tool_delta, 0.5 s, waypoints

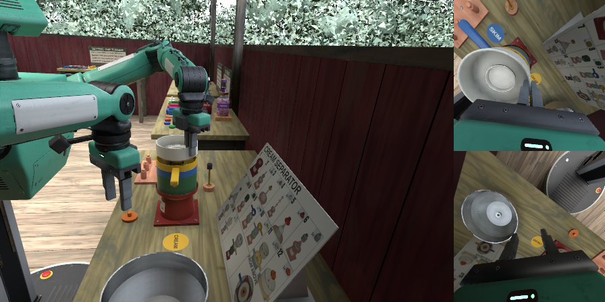R -213 316 493, 0 100 -1, -79 0 61, 48. L -91 298 743, 0 100 0, 75 0 -66, 4. Base. Camera 537, 2 37 93, 100 -6 0

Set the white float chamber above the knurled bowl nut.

R500500500500500500500 L499499512501500499501 B500500500
